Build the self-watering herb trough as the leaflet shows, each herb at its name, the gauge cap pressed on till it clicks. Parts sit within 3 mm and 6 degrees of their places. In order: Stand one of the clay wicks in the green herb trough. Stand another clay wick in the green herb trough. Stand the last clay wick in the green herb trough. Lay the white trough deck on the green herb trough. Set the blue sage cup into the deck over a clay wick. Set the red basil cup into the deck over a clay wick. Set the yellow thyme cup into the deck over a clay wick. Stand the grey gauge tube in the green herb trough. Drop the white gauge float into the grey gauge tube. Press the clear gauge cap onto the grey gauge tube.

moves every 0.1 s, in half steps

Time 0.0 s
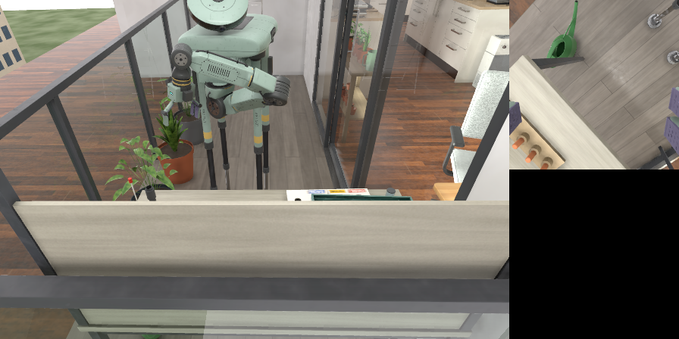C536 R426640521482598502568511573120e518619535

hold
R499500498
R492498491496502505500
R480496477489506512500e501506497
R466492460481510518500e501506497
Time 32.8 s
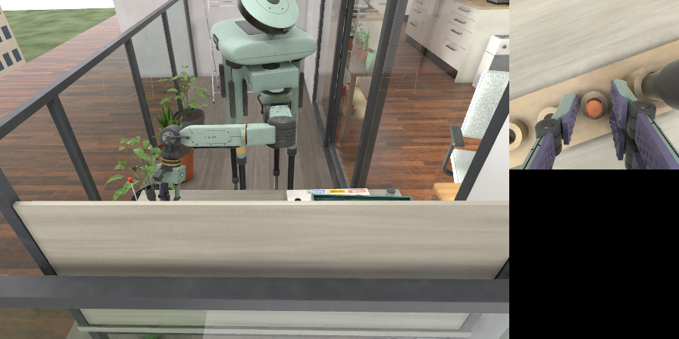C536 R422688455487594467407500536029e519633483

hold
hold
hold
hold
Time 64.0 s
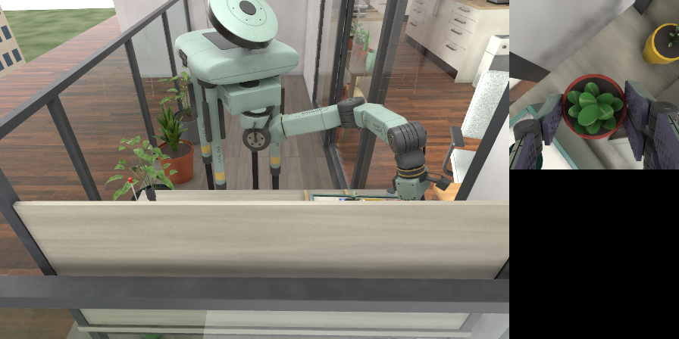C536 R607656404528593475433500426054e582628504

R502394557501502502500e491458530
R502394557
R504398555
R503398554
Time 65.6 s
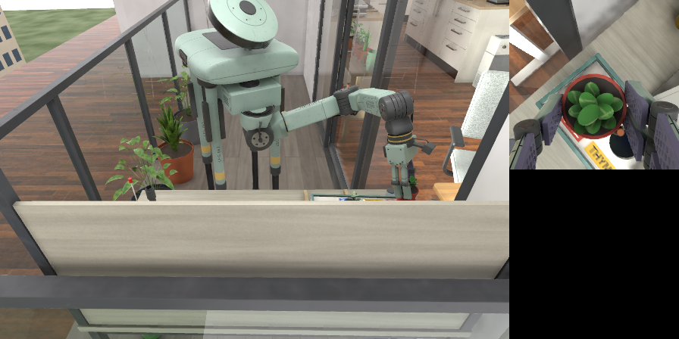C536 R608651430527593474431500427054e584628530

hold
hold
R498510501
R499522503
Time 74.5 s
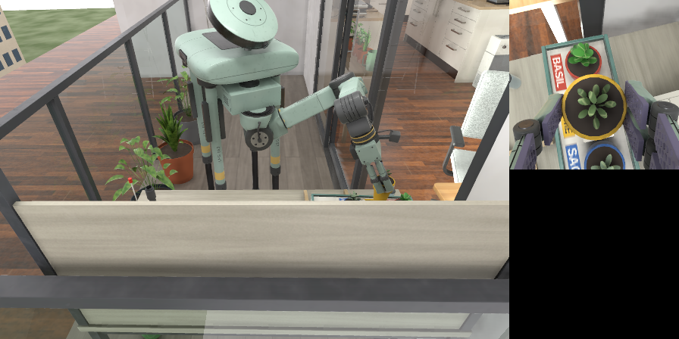C536 R589644431548587487473500404054e579615525

R498540501
R498512501500498500500
R498500501
hold
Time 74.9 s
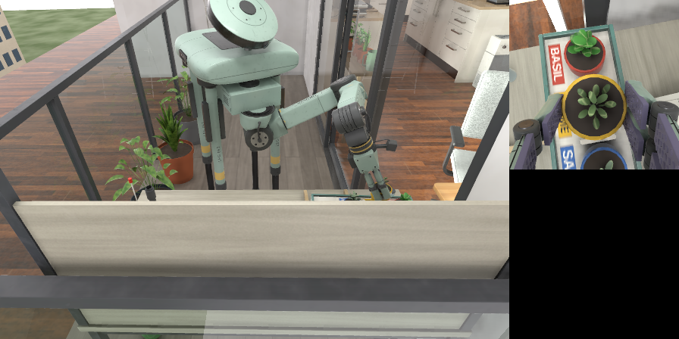C536 R589652431548587489477500403054e580616524

R502502499
R500510500
R498522501
R498534501
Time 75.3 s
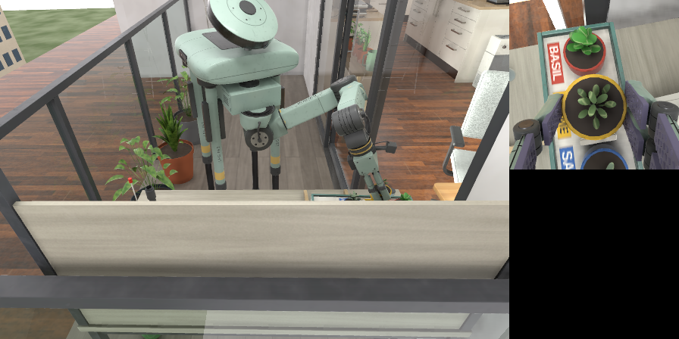C536 R589654431548587489477500403054e580617525

R500544500
R500552500
R500554500
R500544500
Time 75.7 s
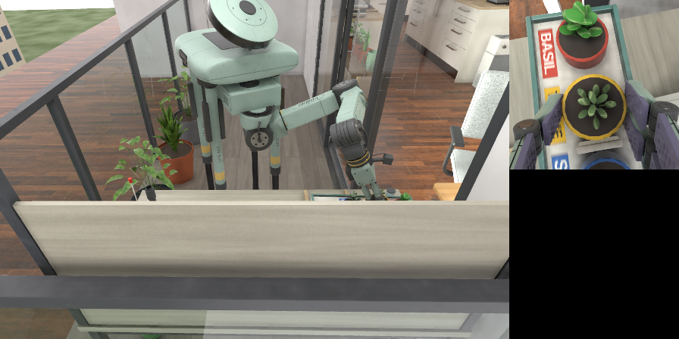C536 R589664431548587489477500403054e582621525

R500528500
R498512501
hold
hold
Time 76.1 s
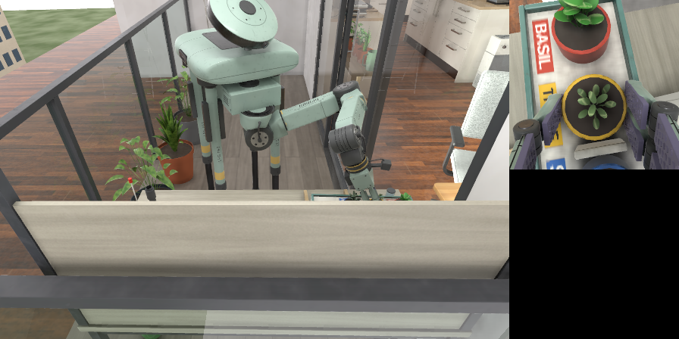C536 R589668431548587488477500403054e583622525

R500504500500500500510
hold
hold
hold
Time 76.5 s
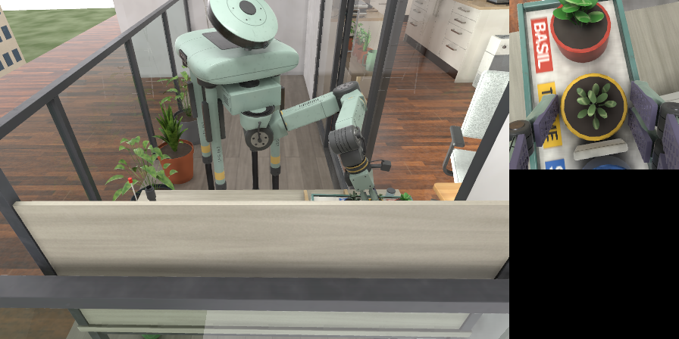C536 R589668431548587488477500403064e583623525

hold
hold
R500468500501502502479
R494436499501506502500
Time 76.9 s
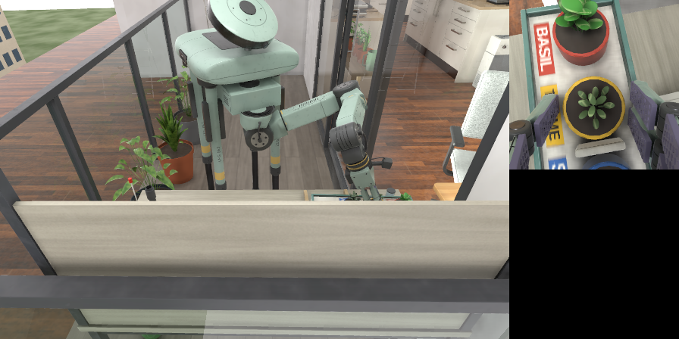C536 R589664431548587488476500403062e582622525

R473418496501516502500
R449418493501526502500e489478495
R424434488501532502500
R406454486502536503500
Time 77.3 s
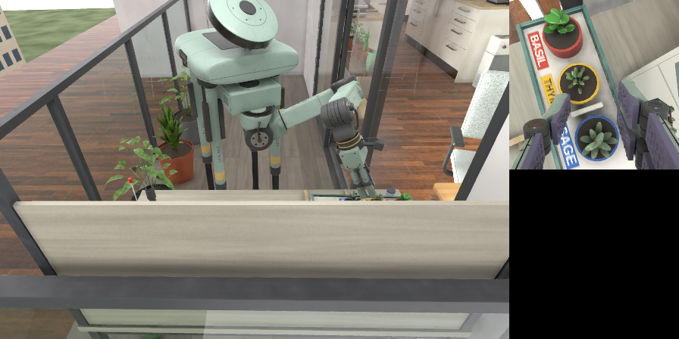C536 R577649429543588480458500409043e580617525

R393470485502538503500
R392484486502538503500
R387492487502538503500
R386496488502538503500
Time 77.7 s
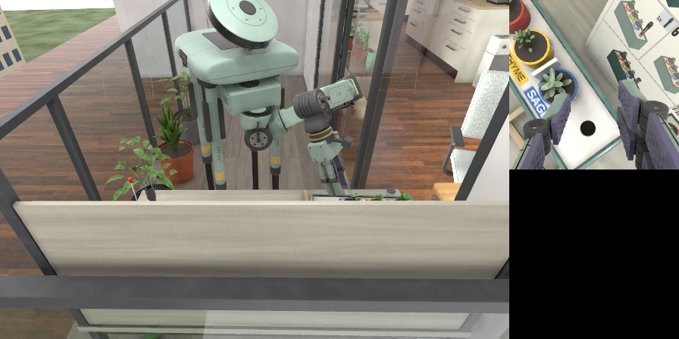C536 R554645427535589470435500424043e579614520

R387500490502538503500
R389502493502538503500
R387504494502538503500e493502447
R386502495504538502500
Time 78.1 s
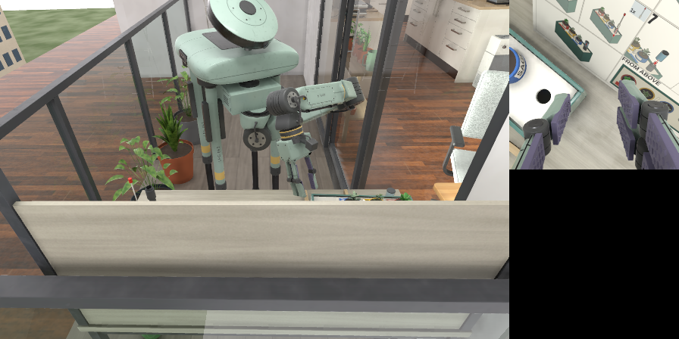C536 R530645425525590463417501445043e577613511

R387504497505538504500
R386504500504540502500e486508430
R385504505502540503500e486524415
R389504507502538503500e480516420
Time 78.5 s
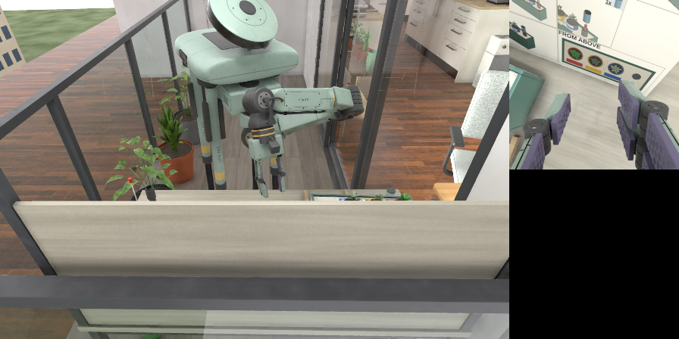C536 R507646426513591460405500470043e574615496

R387504511504538502500e470500431
R387502516504538502500
R388502520504538502500e459494436
R390504523504538502500e455514415
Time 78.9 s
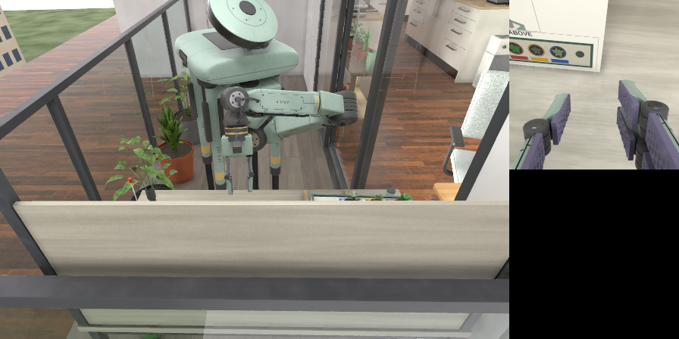C536 R483646429502592461400500497043e566613482

R391504525503540501500e449516414
R391504528503540501500e442502428
R393502531504538499500e436494437
R393502534504538499500e426514422
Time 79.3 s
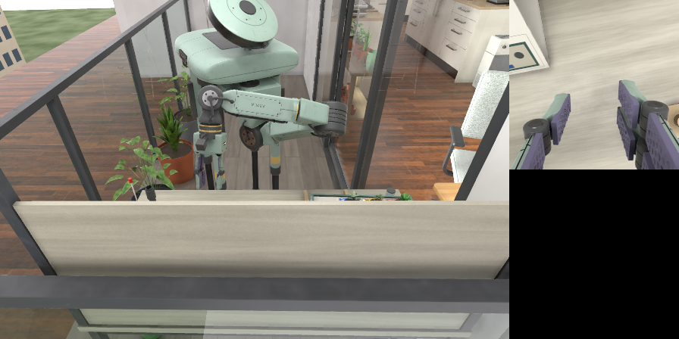C536 R461647435492593464403501525043e554614466

R392504537503538501500e422518425
R395506537503538501500e422504442
R394504540503538501500e418494454
R397504541503538501500e412512448
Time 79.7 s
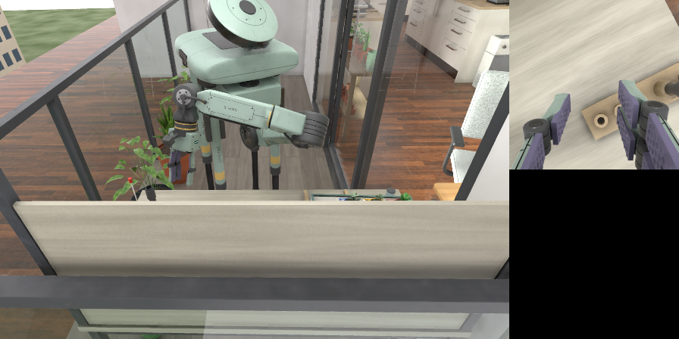C536 R438648443483594470413501550043e537615453

R394508543503540501500e401526444
R397512541504538499500e402520455
R398518542503536498500e408510468
R407524541502532499500
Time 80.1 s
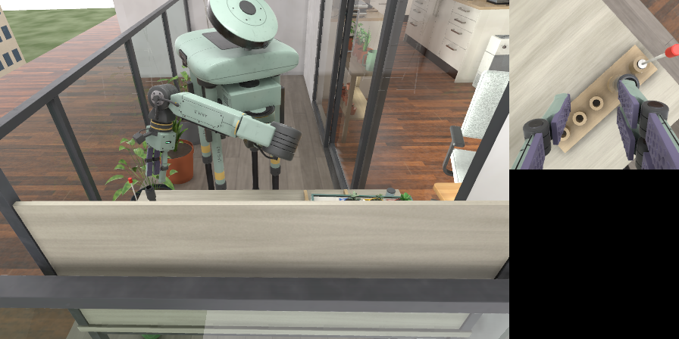C536 R417651452478595477430501571043e517618444

R432534532500524500500
R459538518501516502500
R483526507501508502500
hold
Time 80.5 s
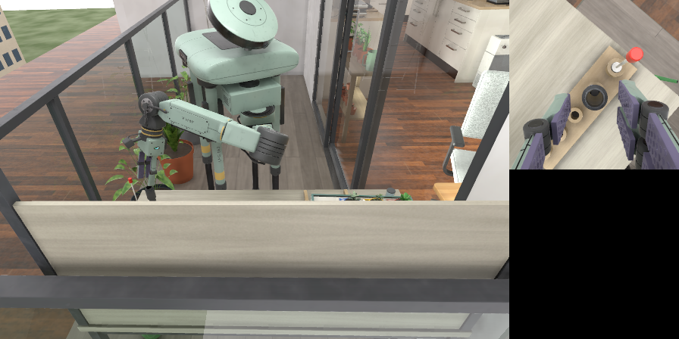C536 R409657456476595480438500578043e507620441

hold
hold
R499518498
R497538499
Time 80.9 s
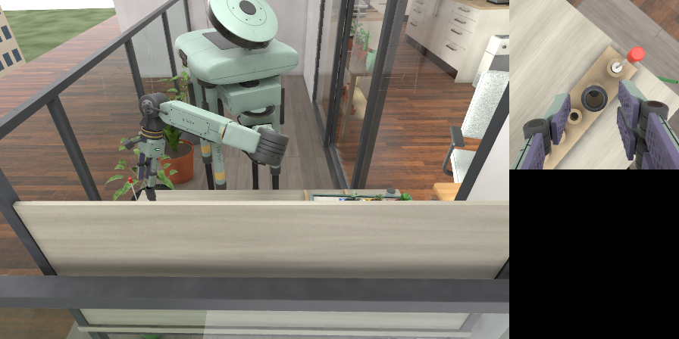C536 R409659456476595480437500578043e508621441

R496550498
R496552498
R498548497
R499538498
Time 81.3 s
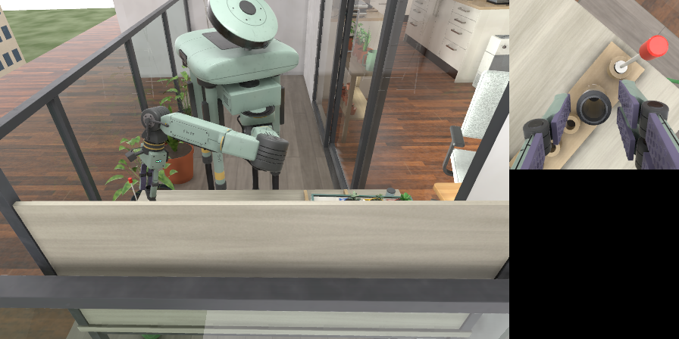C536 R408670455476595480437500578044e508625439

R499522498
hold
hold
R500498500500500500460
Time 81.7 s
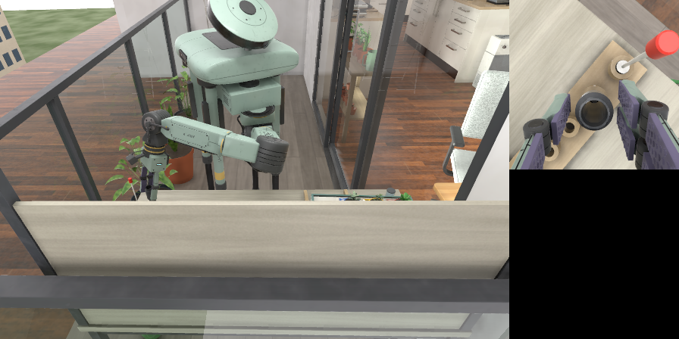C536 R408671455476595480437500578043e508626439

R500500500500500500460
R500500500500500500460
R500500500500500500463
hold
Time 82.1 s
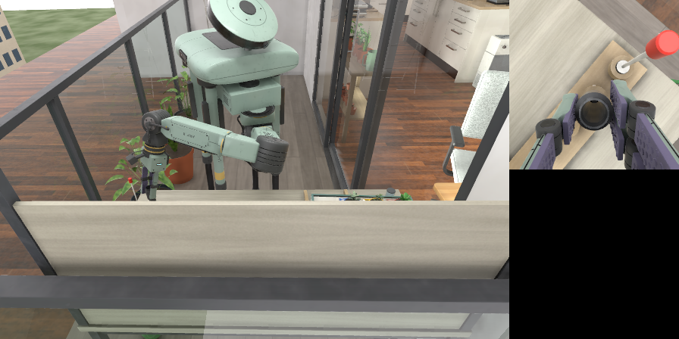C536 R408671455476595480437500578029e508626439

hold
hold
hold
hold
hold
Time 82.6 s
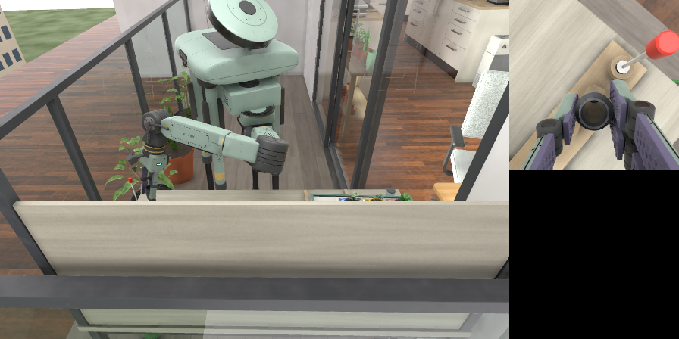C536 R408671455476595480437500578028e508626439

R500468500e497494502
R503438501
R510420500500496500500
R522422497500490500500
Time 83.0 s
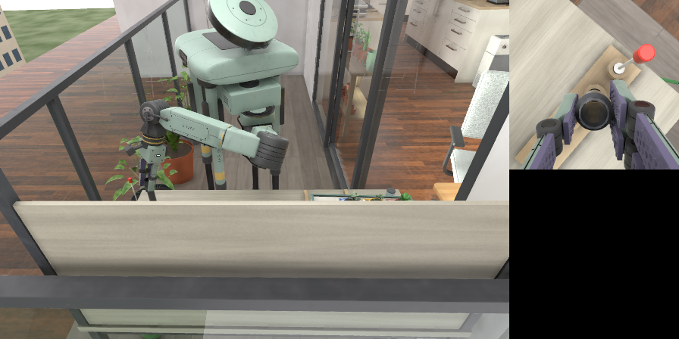C536 R409661455475595480437500577028e508622440

R555436489500480500500
R588456484499472498500
R609474482499466498500e588494523
R613482484502466499500
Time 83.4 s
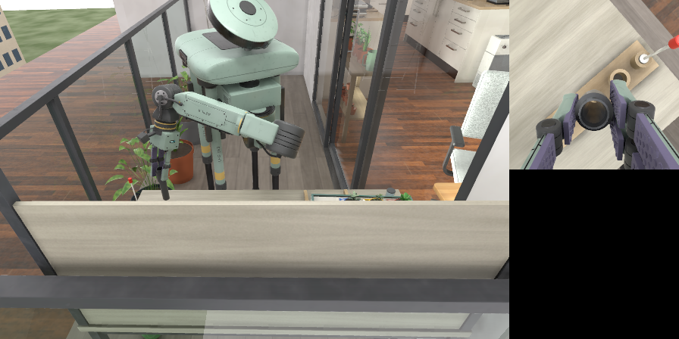C536 R425650452479595475424500565028e521618445

R616486482502464499500
R617488481501464497500
R614488483501466497500e590512540
R616488482502466499500e589518546
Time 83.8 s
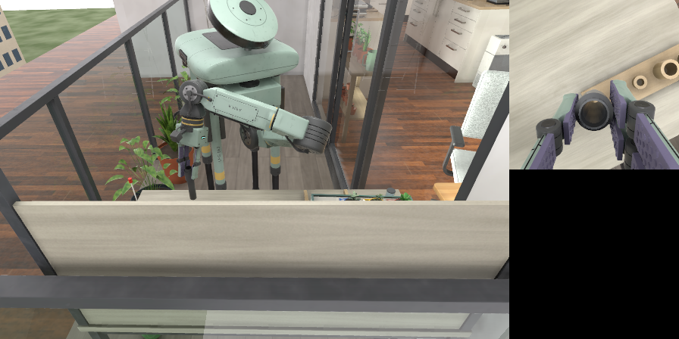C536 R448647449485595471410500544028e541620453

R619488480502464499500e590516555
R617490481501464497500e591494581
R619488483501464497500e588494588
R615486485501466497500e579492596
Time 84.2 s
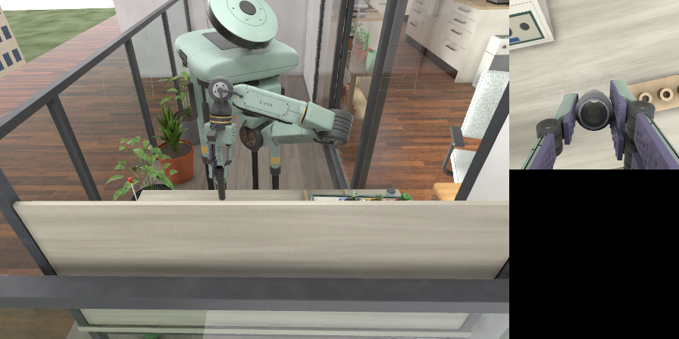C536 R473645445493595469402500520028e561621468

R614488483502466499500e572494599
R617488481500464500500e564500599
R619486483500464500500e553494604
R616486482499464498500e542496597
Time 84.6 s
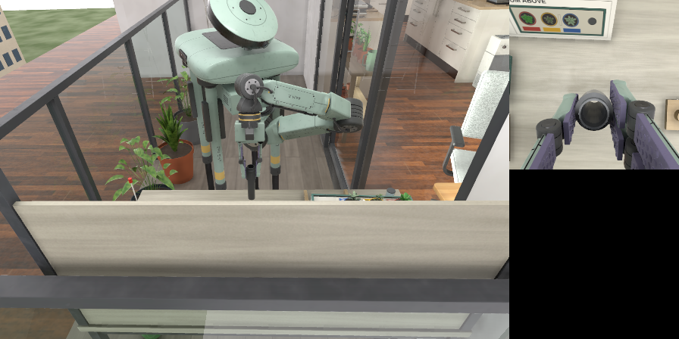C536 R497642442500595469400499496028e574621488

R614486483501464497500e531490595
R614488483501466497500e522486594
R617486481499466498500
R616486482499466498500
